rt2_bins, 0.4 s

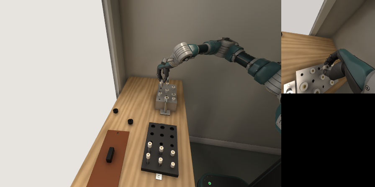R 565 -329 1027, -1 -1 -100, 70 -72 0, 12, tips 15 32 124, 24 58 126, 6 60 125, -10 42 56, -22 42 51. Base. Camera 583 391 1439, 13 -80 -59, -99 -15 -1

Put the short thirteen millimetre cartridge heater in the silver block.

0 130 117 97 129 128 124 255 128 129 127 128 128 128 128 128 128 128 128 128 128 128 128 128 128 128
